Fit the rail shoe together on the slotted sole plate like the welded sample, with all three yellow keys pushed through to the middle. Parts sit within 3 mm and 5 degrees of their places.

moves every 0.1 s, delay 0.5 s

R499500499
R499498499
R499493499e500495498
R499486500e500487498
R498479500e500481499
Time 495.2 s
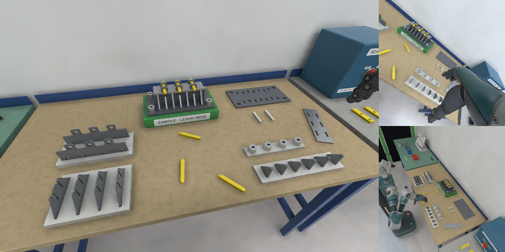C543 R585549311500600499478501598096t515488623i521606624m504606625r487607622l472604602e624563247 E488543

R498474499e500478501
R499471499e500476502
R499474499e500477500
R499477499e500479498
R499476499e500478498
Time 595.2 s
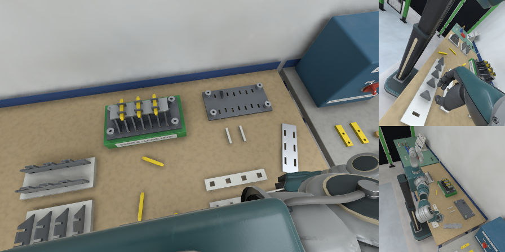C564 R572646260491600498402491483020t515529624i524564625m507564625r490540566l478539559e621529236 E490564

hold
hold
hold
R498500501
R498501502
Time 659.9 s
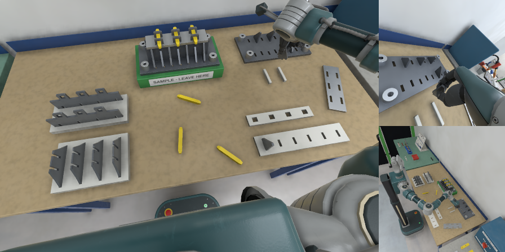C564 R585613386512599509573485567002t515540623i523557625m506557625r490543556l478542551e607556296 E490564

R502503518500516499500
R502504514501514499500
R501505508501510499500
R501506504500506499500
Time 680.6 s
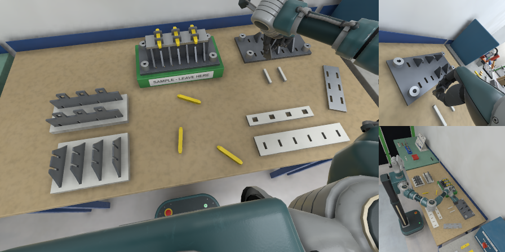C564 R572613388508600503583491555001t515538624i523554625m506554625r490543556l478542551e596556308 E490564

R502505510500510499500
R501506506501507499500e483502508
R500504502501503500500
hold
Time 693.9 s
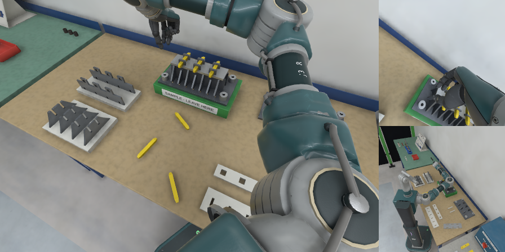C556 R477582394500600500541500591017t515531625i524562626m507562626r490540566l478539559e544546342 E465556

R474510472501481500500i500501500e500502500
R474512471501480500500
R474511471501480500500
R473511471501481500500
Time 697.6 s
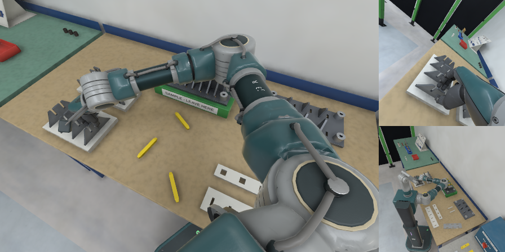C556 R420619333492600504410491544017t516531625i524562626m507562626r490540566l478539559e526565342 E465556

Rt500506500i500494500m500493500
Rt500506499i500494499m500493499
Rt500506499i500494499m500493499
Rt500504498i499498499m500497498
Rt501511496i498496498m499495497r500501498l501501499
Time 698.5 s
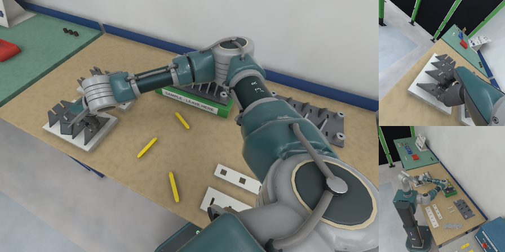C556 R420620333492600504410491544003t515536625i524554626m507554626r490540566l478539559e526566342 E465556

Rt502517493r500500497l500500498
Rr500500497l500500498
hold
R500496499r500501497l500501498
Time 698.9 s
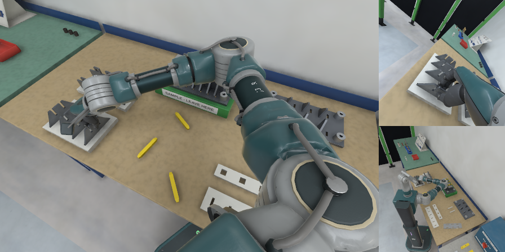C556 R420620333492600504410491544001t515539624i523555625m507555626r490540563l479539557e526566342 E465556

R500491499
R499486499
R499483498r500501498l500501499e500487502
R499481499e498488501
R498482500e499491501
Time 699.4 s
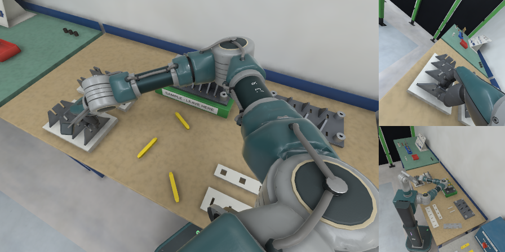C556 R420620333492600504410491544001t515539624i523554625m507554625r490540559l479539554e526566342 E465556

R498488500r500502499l500501499e497496500
R498494499e498498500
Re499498500
hold
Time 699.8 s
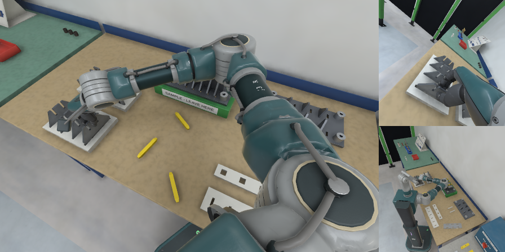C556 R420616333492600504410491544001t515538624i523555625m507554625r490541557l478541552e526563342 E465556

hold
R502493499
R506487499
R517483498
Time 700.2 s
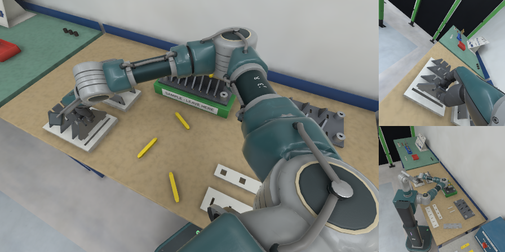C556 R419611333492600504410491544001t515538624i523555625m507554625r490543556l478542551e525561342 E465556

R528484497
R541485498
R549487498
R554488498e555492493
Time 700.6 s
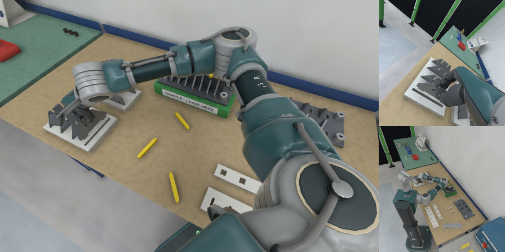C556 R420610333492600504410491544001t515538624i523555625m507554625r490543556l478542551e526560342 E465556

R556488498500499500500e558490489
R556488497e561489484
R556489497500499499500
R556486498
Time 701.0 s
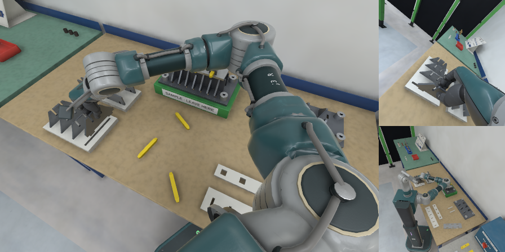C556 R432604333492600504411491544001t515539624i523555625m507554625r490543556l478542551e541557342 E465556

R556489499
R557489500
R557490502
R557491503
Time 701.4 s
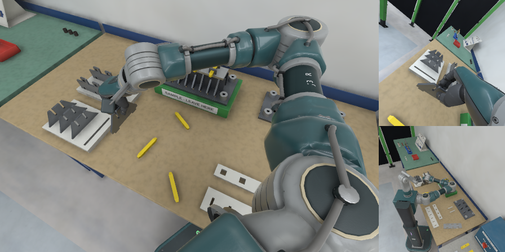C556 R455599332491600504410490543001t515539624i523555625m507554625r490543556l478542551e565553337 E465556

R557493505
R557494507500500499500
R557495508
R556496510
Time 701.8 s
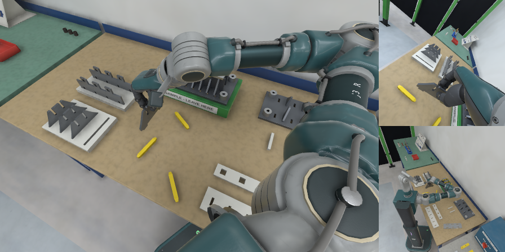C556 R477595332491600503410491543001t515539624i523555625m507554625r490543556l478542551e589552322 E465556

R556498512500500499500
R556499513
R556500514500499498500
R555501516
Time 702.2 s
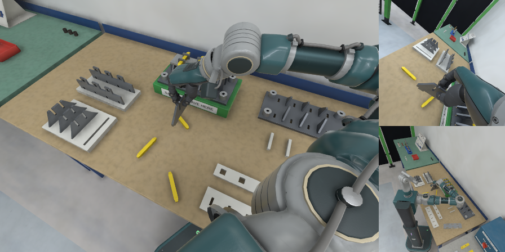C556 R500593335491600503410491542001t515539624i523555625m507554625r490543556l478542551e606551299 E465556

R554502518t501517494i499492497m499491496
R553504519
R553505519e501516488
R553504520500500499500e500517495
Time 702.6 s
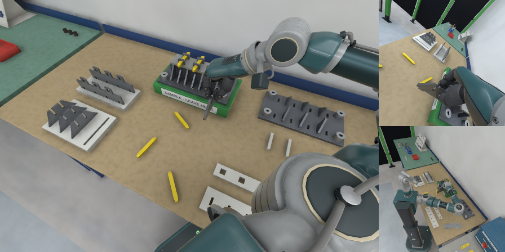C556 R522593341491600502410491542001t515539624i523555625m507554625r490543556l478542551e614551280 E465556

R553504521
R552506520
R551508519499500499500
R548514518
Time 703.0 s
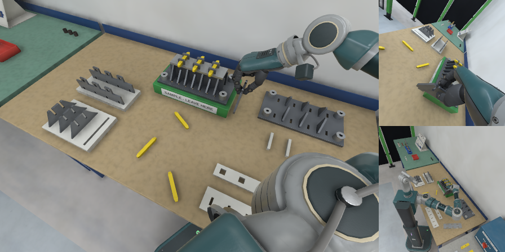C556 R544594348492600502409492541001t515538624i524554625m507554626r490543556l478542551e616553272 E465556

R543520517500499499500
R532526512
R520527507
R509523503
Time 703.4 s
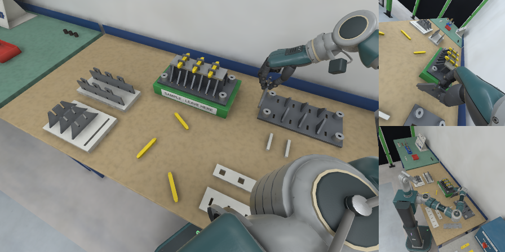C556 R565598357491600502409491541001t515538624i524554625m507554626r490543556l478542551e615557272 E465556

R503517501
R500508500
R499502499500500499500
hold
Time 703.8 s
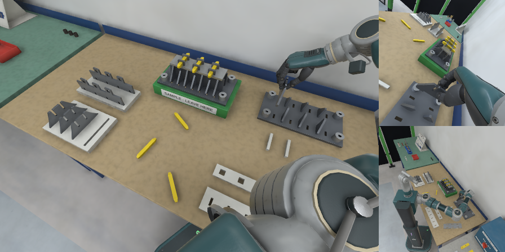C556 R581607363491600501409492540001t515538624i524554625m507554626r490543556l478542551e614558275 E465556

hold
hold
hold
hold
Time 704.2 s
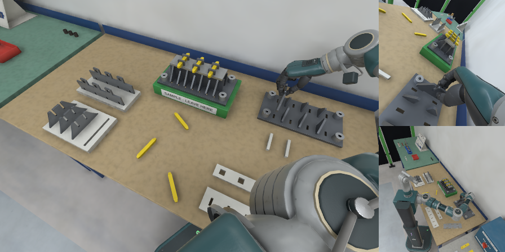C556 R583614364492600501409492540001t515538624i524554625m507554626r490543556l478542551e614559276 E465556

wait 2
R497501496500501500500
R496503493e501504493
R495504491501501499500e501506492
R496503491501501499500e501504492
R497501494501501500500
hold
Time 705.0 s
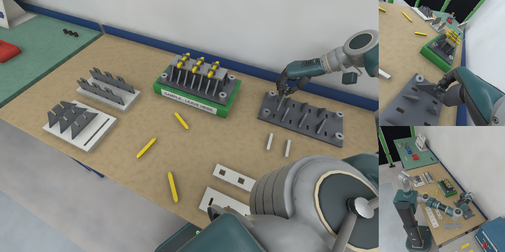C556 R583614364492600501409493540001t515538624i524554625m507554626r490543556l478542551e614559276 E465556

hold
hold
R499500499
R500502499
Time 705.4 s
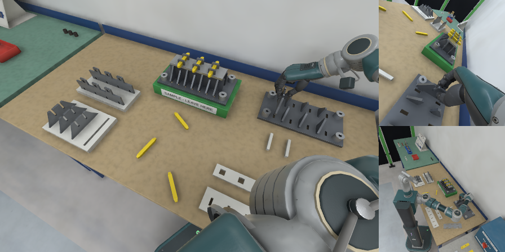C556 R581615361493600502409493542001t515538624i524554625m507554626r490543556l478542551e615560272 E465556

R500503499
R501504499500501500500
R500504499
R500504499
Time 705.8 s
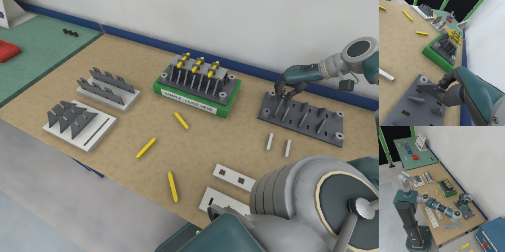C556 R581616361493600502410492542001t515538624i524554625m507554626r490543556l478542551e615560272 E465556

R499503500
R499503499
R499504499
R499504499
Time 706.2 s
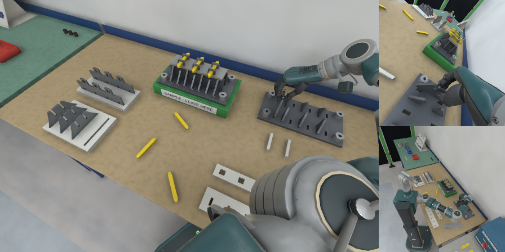C556 R582618361493600502410492543001t515538624i524554625m507554626r490543556l478542551e615560272 E465556

R499504499
R499504499
R499503499
hold
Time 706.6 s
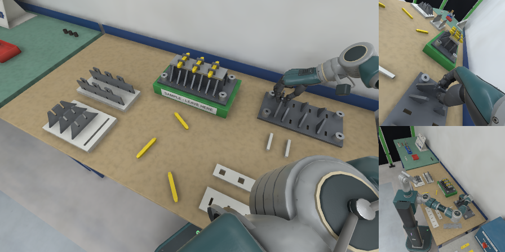C556 R582619361493600502410492543001t515538624i524554625m507554626r490543556l478542551e615560272 E465556

hold
R499499499500500500500
hold
hold
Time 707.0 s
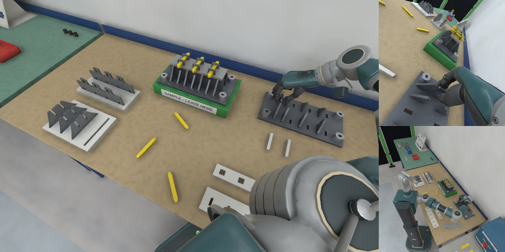C556 R582621361493600503410492543001t515538624i524554625m507554626r490543556l478542551e615561272 E465556

hold
R499498499
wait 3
R499500499t501512495i499495498m499493496
Rt500504499i500499500m500498499
Rt500499500i500501500m500501500
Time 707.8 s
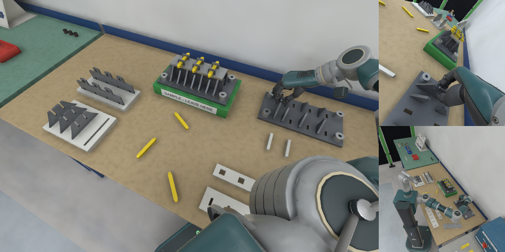C556 R582621361492600503410492543001t515538624i524554625m507554626r490543556l478542551e615561272 E465556

Rt500499500i500502500m500502500
Rt500499500i500502500m500502500
Rt500498500i500503500m500503500
Rt500494500i500506500m500507500r500499502l500499501
Rr500498504l500498504
R499499500t501497500m499504500r500497505l501497504
